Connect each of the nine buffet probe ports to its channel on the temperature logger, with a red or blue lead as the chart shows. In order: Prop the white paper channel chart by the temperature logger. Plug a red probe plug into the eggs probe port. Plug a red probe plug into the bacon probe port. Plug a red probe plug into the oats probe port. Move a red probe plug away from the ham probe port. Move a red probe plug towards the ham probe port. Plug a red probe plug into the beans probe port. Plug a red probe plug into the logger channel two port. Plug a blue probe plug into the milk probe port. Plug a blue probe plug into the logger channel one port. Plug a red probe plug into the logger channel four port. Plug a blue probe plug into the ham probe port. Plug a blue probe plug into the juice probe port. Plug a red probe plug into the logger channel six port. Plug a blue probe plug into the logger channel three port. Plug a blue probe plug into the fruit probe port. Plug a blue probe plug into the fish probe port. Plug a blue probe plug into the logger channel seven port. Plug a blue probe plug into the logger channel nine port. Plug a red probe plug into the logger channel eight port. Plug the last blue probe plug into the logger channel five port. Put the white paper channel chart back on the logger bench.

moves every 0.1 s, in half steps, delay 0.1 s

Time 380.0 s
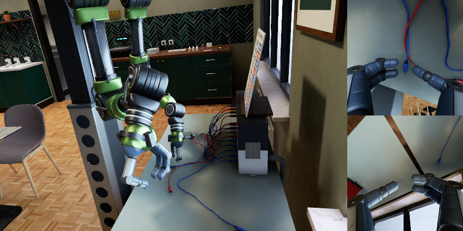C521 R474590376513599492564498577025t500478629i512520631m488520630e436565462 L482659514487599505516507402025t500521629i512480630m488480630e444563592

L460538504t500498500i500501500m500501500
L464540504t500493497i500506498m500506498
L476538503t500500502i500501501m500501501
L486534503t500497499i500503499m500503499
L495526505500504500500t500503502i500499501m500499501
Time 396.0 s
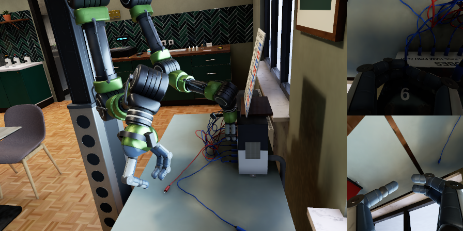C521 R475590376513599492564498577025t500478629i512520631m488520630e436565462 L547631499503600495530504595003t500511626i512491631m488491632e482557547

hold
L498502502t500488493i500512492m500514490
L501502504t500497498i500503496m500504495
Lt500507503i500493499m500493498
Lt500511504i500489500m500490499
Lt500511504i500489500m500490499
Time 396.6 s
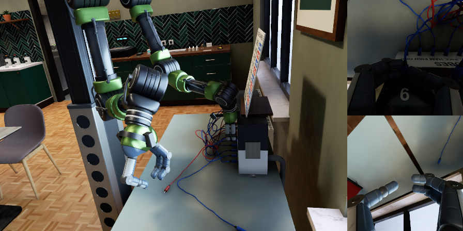C521 R474590376513599492564498577025t500478629i512520631m488520630e436565463 L547631499503600495530504595014t500516628i512486630m488485630e482557547

Li500493500m500494500
L498498502t500502500i500498500
hold
Lt500499500
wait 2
L489476504
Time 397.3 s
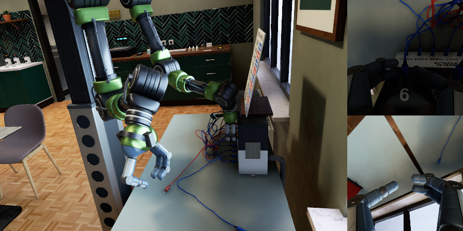C521 R474590376513599492564498577025t500478629i512520631m488520630e436565463 L547631499503600495530504595025t500521629i512480630m488479630e482557547

L477456507
L453444508500504500500
L428452507500514500500
L398478493498538498500
L377504477498564498500
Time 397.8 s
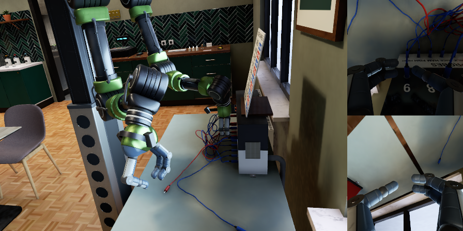C521 R475590376513599492564498577025t500478629i512520631m488520630e436565463 L539624500503600495534504594025t500521629i512480630m488479630e477560551

L362526464496586499500
L358538457496596499500
L358548457494602499500
L360556458494602499500
L363562460494604499500
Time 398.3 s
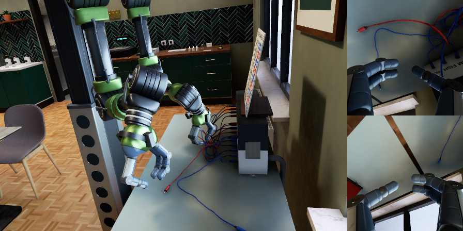C521 R474590376513599492564498577025t500478629i512520631m488520630e436565462 L509631491500600491585505552025t500521629i512480630m488479630e460565565

L365570461494604501500
L369576460492604502500
L373582461493602504500
L384582465493596504500
L399582468495586503500
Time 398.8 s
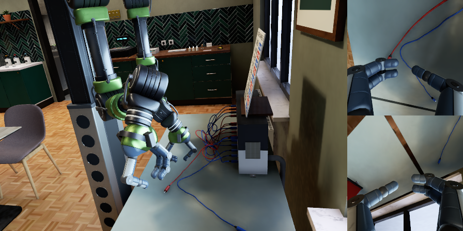C521 R474590376513599492564498577025t500478629i512520631m488520630e436565462 L484646483492599491598506484025t500521629i512480630m488479630e457565572

L428572478495562503500
L459560488497536503500
L481542496
L492528500
hold
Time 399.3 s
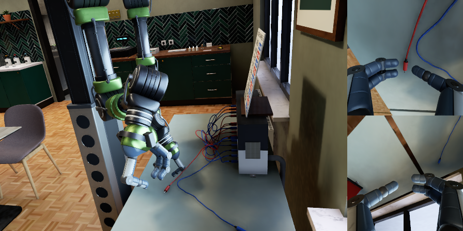C521 R474590376513599492564498577025t500478629i512520631m488520630e436565462 L474657480489599492590507457025t500521629i512480630m488479630e457565570

hold
hold
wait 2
L491520488500502500500
L485540477
L484552473
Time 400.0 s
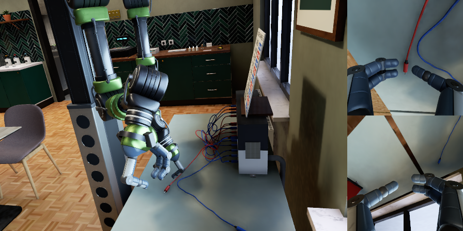C521 R474590376513599492564498577025t500478629i512520631m488520630e436565462 L474659479488599492590507457025t500521629i512480630m488479630e457565569

L485554479
L489550488
L493544497
L497530503
hold
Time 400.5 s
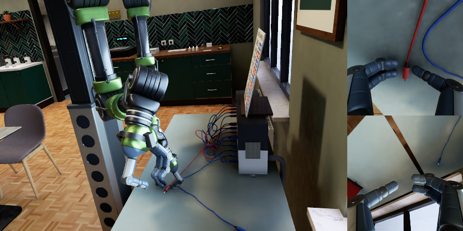C521 R474590376513599492564498577025t500478629i512520631m488520630e436565462 L472669475488599492590507456024t500520628i512480630m488479630e457564558

Lt500503503
hold
hold
Lt500500502i500502500m500502500
Lt500495499i500505498m500506498
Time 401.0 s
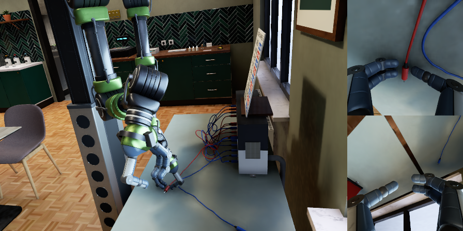C521 R474590376513599491564498577025t500478629i512520631m488520630e436565462 L472669474489599491590506456023t500519627i512480630m488479630e457564557

Lt500490496i500509497m500510496
Lt500490495i500510496m500510495
Lt500492498i500508499m500508497
Lt500494499i500507500m500507498
hold
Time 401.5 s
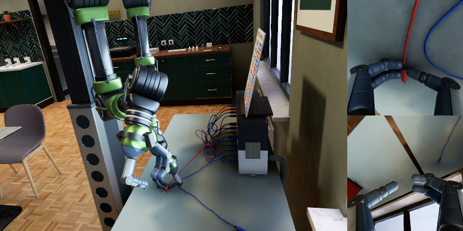C521 R474590376513599492564498577025t500478629i512520631m488520630e436565462 L471671475488599492590507456006t500510623i512488625m488487627e457564557

Lt500494498i500507499m500508497
Lt500493498
Li500507499m500508497
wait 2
L501504506
hold
Lt500492497i500508498m500509496
hold
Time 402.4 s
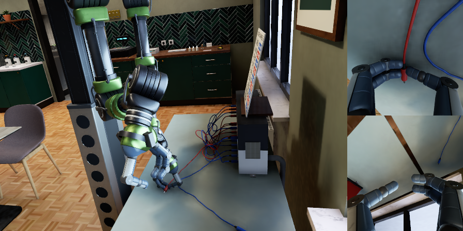C521 R474590376513599492564498577025t500478629i512520631m488520630e436565462 L471670475488599492590507456005t500509625i512488627m488487629e457564557

L499510506
L499512506
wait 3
L499510506
L499508506
L499506506
L499504506
L499502506
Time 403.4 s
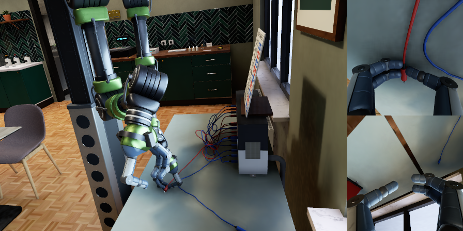C521 R474590376513599492564498577025t500478629i512520631m488520630e436565462 L472670475488599492590507456005t500509625i512488628m488487629e457564557

L499498506
L499496504
L501488506t500492495i500509497m500510495
L502466510500494500500
L504442520500484500500t500494497i500507497m500508496
L508426547500462500500t500495498m500508497
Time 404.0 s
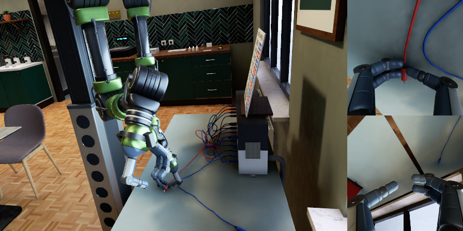C521 R474590376513599492564498577025t500478629i512520631m488520630e436565462 L472667476488599492590507458004t500510626i512489629m488488630e457564561

L515418579500442500500t500494497
L523420610500422500500t500492495i500508496m500509495
L527424629500408500500t500490494i500509495m500511494
L532426640500400500500i500510495
L537428644500396500500t500490494
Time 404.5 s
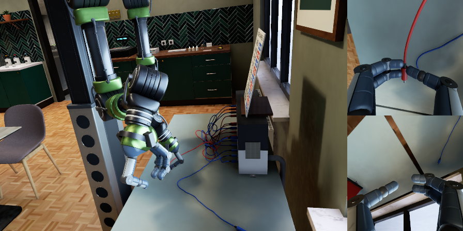C521 R474590376513599492564498577025t500478629i512520631m488520630e436565462 L476652493493599487600508502004t500510626i512489629m488488630e455565583

L550428639502398500500
L565428633502400500500
L587430619502408500500
L604432605502416500500
L622436584502426498500
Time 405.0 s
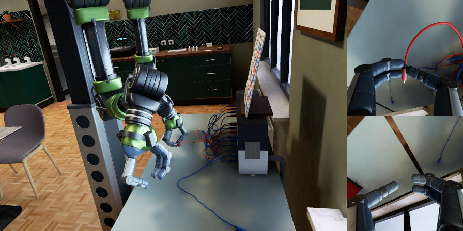C521 R474589376513599492564498577025t500478629i512520631m488520630e436565462 L487639517501599485580508559004t500510626i512489629m488488630e451563596

L634442562503434497500
L633452531503446497500
L628464504504456499500
L617476475506466499500
L611484456506472499500
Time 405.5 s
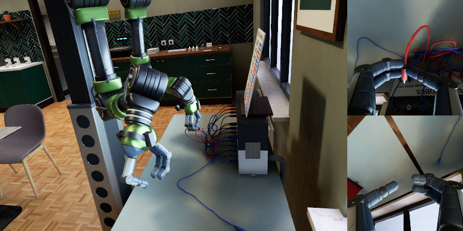C521 R474589376513599491564498577025t500478629i512520631m488520630e436565462 L512628527507599488548507588004t500510626i512489629m488488630e447564587

L602492443506476499500t500491495i500508496m500510495
L596496441504480499500t500493497i500506497m500508496
L584504452504486499500
L570512465i500507497
L557520478
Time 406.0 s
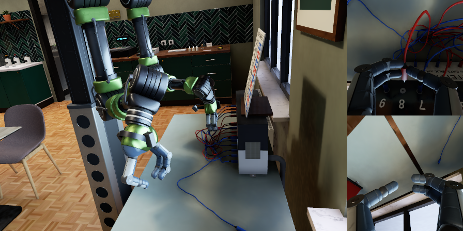C521 R475590376513599492564498577025t500478629i512520631m488520630e436565462 L532627517509599493533504594005t500510627i512489630m488488631e463565567

L545520488500498498500
L529516494
L518510498
L508506500
hold
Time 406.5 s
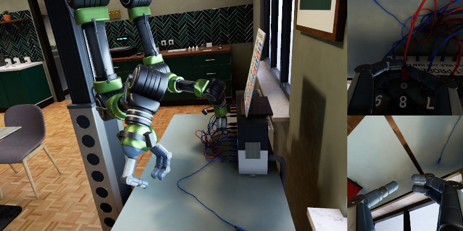C521 R474590376513599492564498577025t500478629i512520631m488520630e436565463 L542631514509599493531503595005t500510627i512489630m488488631e470563561

hold
hold
hold
L508502498500498502500
L515504493501496506500
L521502492
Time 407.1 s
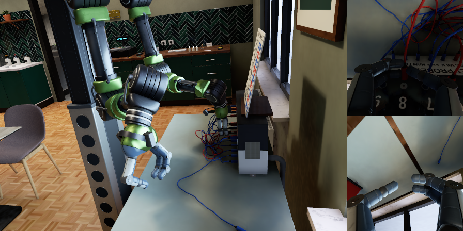C521 R474590376513599492564498577025t500478629i512520631m488520630e436565463 L543631513508599494530503595005t500510627i512489630m488488631e471563560

L521500493
L520498496
L518498498
L514498499
Lt500492495m500509495
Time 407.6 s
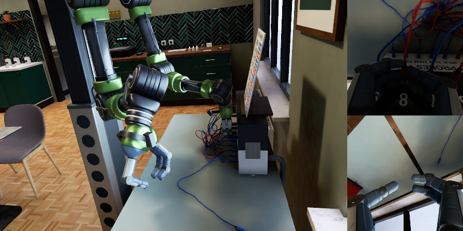C521 R474590376513599492564498577025t500478629i512520631m488520630e436565463 L546631512507600494529504596005t500510627i512489630m488488631e475562557

Lt500490494i500509495m500510494
Lt500489493i500510494m500511494
Lm500512494
Lt500489493
L506498499t500487491i500513493m500514492
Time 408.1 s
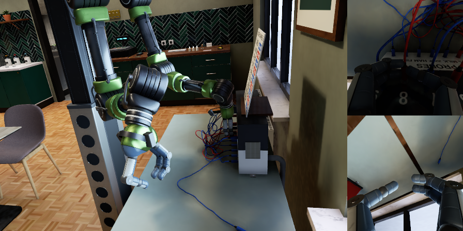C521 R474590376513599492564498577025t500478629i512520631m488520630e436565462 L547631512507600494529504596004t500510627i512489630m488488631e476561556

L514496497t500486490i500513492
L522496495m500514491
L529494492t500486491
L531492491
L527492492
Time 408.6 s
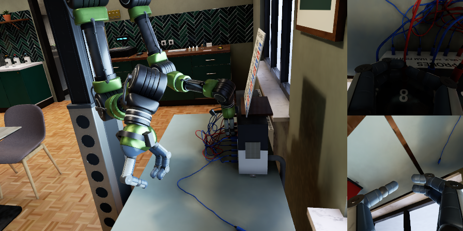C521 R474589376513599492564498577025t500478629i512520631m488520630e436565462 L549631512506600495529503596003t500509626i512490630m488489631e477561555

L525494491t500489494i500511494m500512493
L525498491
Lt500488493i500512494m500513493
L523500491
L519502494t500487492i500512493m500514492
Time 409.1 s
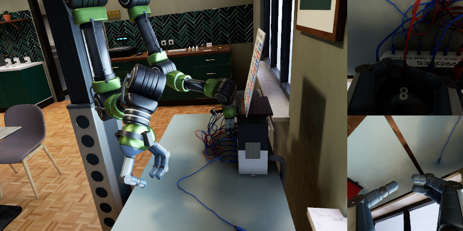C521 R473589376513599491564498577025t500478629i512520631m488520630e436565462 L549631511506600495529503596003t500509626i512490630m488489630e478560554

L510504498
L502504500
L495506503
L491506504
hold
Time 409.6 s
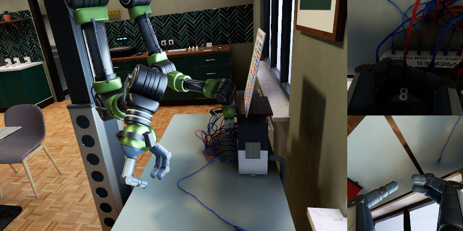C521 R474590376513599492564498577025t500478629i512520631m488520630e436565462 L549631512507600494529504596002t500509626i512490630m488489630e477561555

hold
hold
hold
L497502503t500489493i500511494m500512493
L501502504t500498498i500503497m500504496
Lt500508502i500493500m500494499
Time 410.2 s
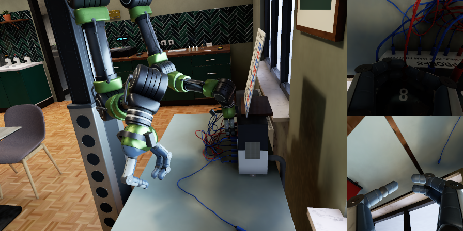C521 R475590376513599492564498577025t500478629i512520631m488520630e436565463 L549631512507600494529504596002t500509626i512490630m488489630e477561556

Lt500512504i500490501m500491500
Lt500513504i500490501m500491501
L498498502t500508502i500494501m500495501
Lt500502501i500498501
hold
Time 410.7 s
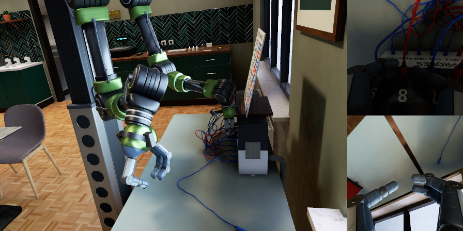C521 R474590376513599492564498577025t500478629i512520631m488520630e436565463 L549631512507600494529504596025t500522629i512480630m488480630e477561556

Lt500499500
Li500501500
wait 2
R518514517 L489476504
R537532531502502500500 L477454509
R566556551502504500500 L459442521500498500500
R586572568502506500500 L448442542500496500500
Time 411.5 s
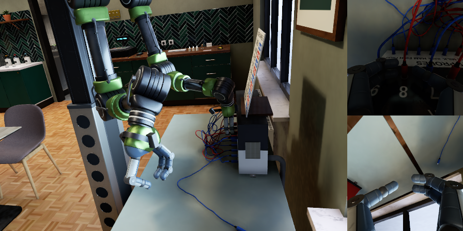C521 R477592378513599492564498577025t500478629i512520631m488520630e435565463 L548628512507600494529504596025t500521630i512480631m488480630e475562557

R601584579502506500500 L453448579500490500500
R608588583504508499500 L466454618500486498500
R610590587503508497500 L476456646500482498500
R612590587503508497500 L481458659500480498500
R612592587503506497500 L482458663502478498500
